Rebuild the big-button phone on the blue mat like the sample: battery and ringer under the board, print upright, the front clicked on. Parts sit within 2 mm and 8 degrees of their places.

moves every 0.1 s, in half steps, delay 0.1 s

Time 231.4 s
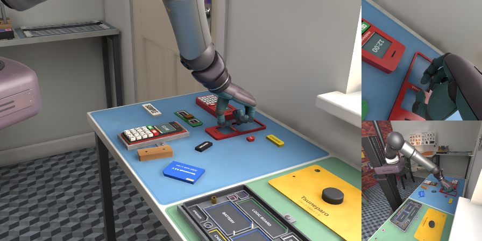C525 R535613479500600500592500539005t518532606i518561608m507543574r490540566l479539560e496499404

R498508500
hold
hold
hold
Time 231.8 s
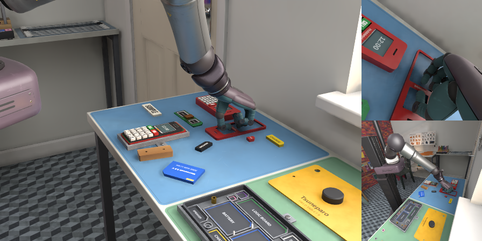C525 R535615479500600500592500539005t518532606i518561608m507543574r490540566l479539560e496501404

Rt500505500i500495500
hold
Ri500495500
Ri501495500
Rt500498499i500499499
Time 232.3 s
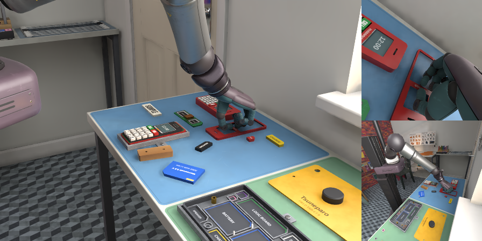C525 R535615479500600500592500539000t517536606i518557608m507543574r490540566l479539560e496501404

R499500498t501501498i501497497m500500499r500500498l500500499
Rt501505496i501495496m500500497r500500497l500500497
Rr500500497l501500497
Rt501507497i501494497m500500497r500500497l501501497
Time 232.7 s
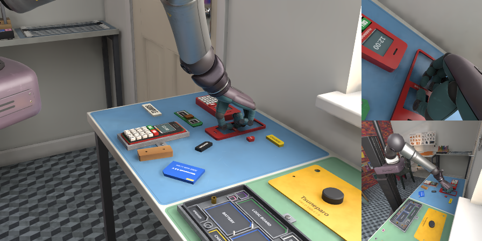C525 R535615479500600500592500539000t518535605i519556607m507543573r490540564l479539558e496501404

R498498500m500500497r500500497
Rm500500497r500500497l500500498
Rm500500497r500500497l500500498
hold
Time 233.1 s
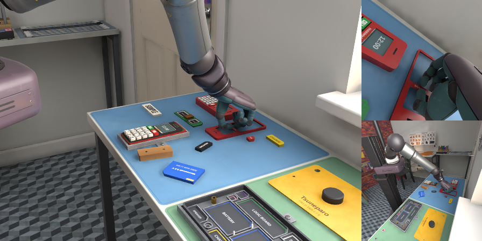C525 R535615479500600500592500539000t518536606i519556608m507544569r490540561l479540555e496501404

Ri501493497m500500497r500501497l500501498
hold
R498496500m500500497l500501498
R498490500m500501498r499501499
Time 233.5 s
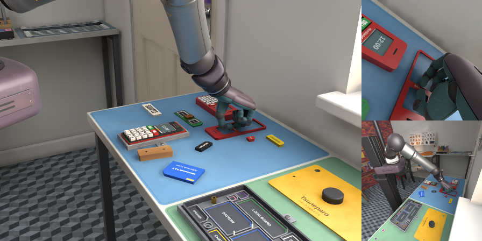C525 R535615479500600500592500539000t518535606i519555608m507544565r490541557l479541552e496501404

R498476500
R498454500500502498500
R494436499500508498500t500507497r500502499l500501500
R486422497500520500500e480442499
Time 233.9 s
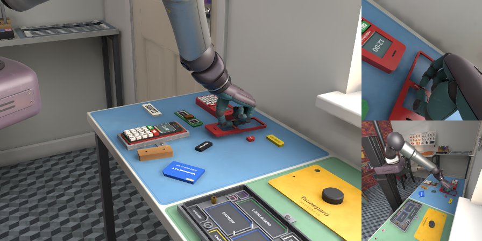C525 R535612479500600500592500539000t518535606i519555608m507545563r490542556l478541551e496499404

R477426495500538500500
R466442494500558500500
R456462494500576500500
R450480493500586500500
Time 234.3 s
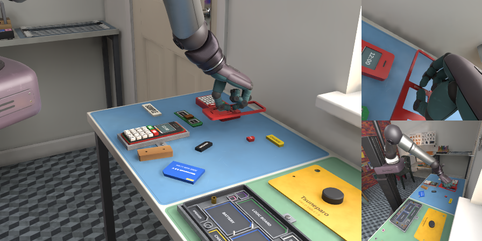C525 R532600479500600500598500522000t517535606i519555608m507545563r490543556l478542551e492490405

R447490492500590500500e497510565
R447498490498592500500e501520564
R447500492498594501500
R448500492498594501500
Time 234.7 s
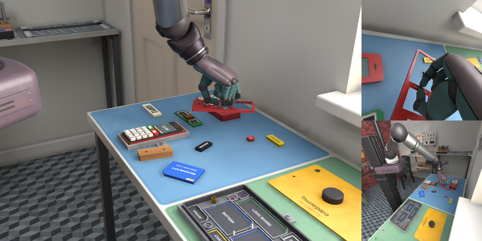C525 R525598478500600501597500474000t517535606i519555608m507545563r490543556l478542551e492490414

R448500492500594502500
R448500492500594500500
R448500492500594500500
R447500492498594500500
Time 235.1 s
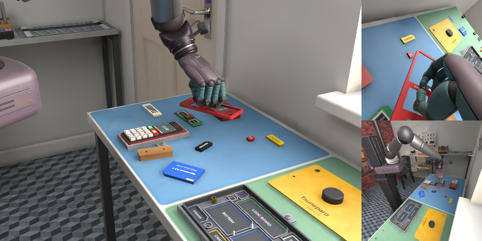C525 R517598477500600501571500430000t517535606i519555608m507545563r490543556l478542551e492494423

R447500492498594501500e504538526
R447500492500594502500
R449498490500594502500
R448498492500592502500
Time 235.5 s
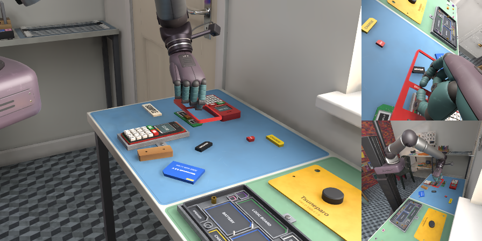C525 R508598476501600500526500403000t517535606i519555608m507545563r490543556l478542551e492499428

R449498490500592502500
R449500490500592500500
R447500490500594500500
R449498490500594500500
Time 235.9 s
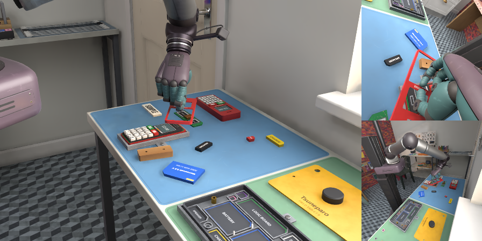C525 R500598474500600500475500403000t517535606i519555608m507545563r490543556l478542551e494503427

R449498490500594502500
R449498490500592502500e514506442
R451502491500586502500e512504439
R457510490500574500500e511508445
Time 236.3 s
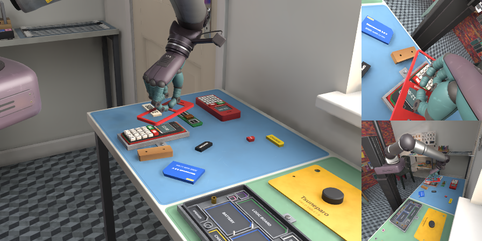C525 R492598473500600500430500429000t517535606i519555608m507545563r490543556l478542551e495504421

R467524492500556500500
R479538495500534500500
R488540497
R494534499502506500500
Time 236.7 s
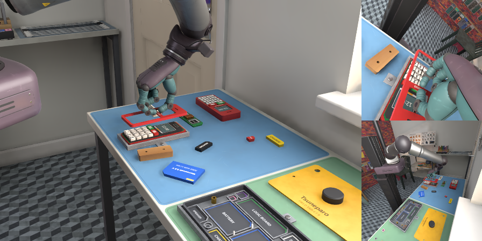C525 R486601472500600500410500457000t517535606i519555608m507545563r490543556l478542551e497505413

R498522500
hold
hold
hold
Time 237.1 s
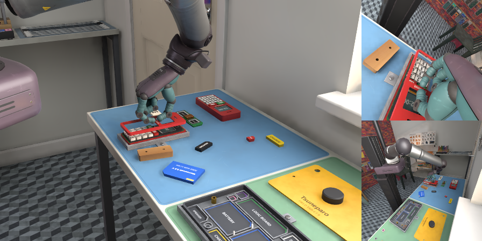C525 R486606472500600500408500460000t517535606i519555608m507545563r490543556l478542551e498508413

hold
R499500498500502500500
R499502498
R499506498500504500500
R499508498
R499510498
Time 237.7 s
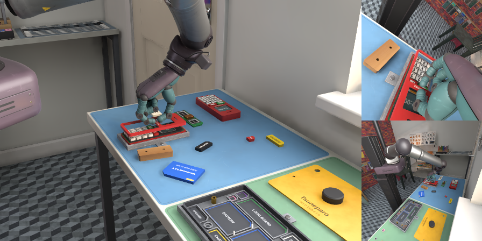C525 R486607472500600500408500460000t517535606i519555608m507545563r490543556l478542551e498509413

R499512498
R498512500
R498512500
R498510500
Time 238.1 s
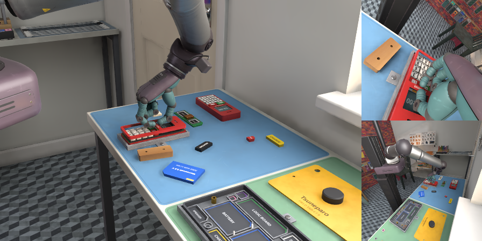C525 R486609472500600500408500461000t517535606i519555608m507545563r490543556l478542551e498510413

hold
hold
R498500500
hold
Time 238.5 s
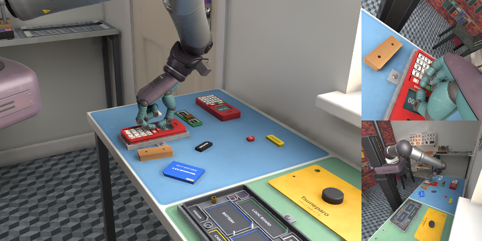C525 R486610472500600500408500461000t517535606i519555608m507545563r490543556l478542551e498511413

hold
hold
hold
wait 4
Rt501505497i501496497
